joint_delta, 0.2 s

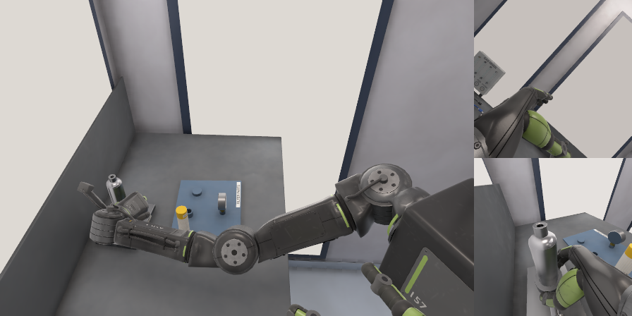R joints 67 12 54 37 -96 -82 133, 516 -650 72, 23 -59 -77, -92 -39 2, 51, tips 15 12 124, 24 78 125, 6 77 126, -10 43 56, -22 41 51. L joints 75 20 -29 141 38 -82 125, 353 -23 503, 17 -98 -2, -96 -16 -23, 96, tips 15 12 123, 21 -106 124, 4 -106 125, -13 -107 122, -28 -104 102. Torso joints 462. Base. Camera 527 105 851, -33 -68 -65, -90 44 0

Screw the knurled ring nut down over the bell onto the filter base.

R499499499504503507491495t500499500i500501500m500501500r500500500l501500500 L500500500500500501500500 B500500500
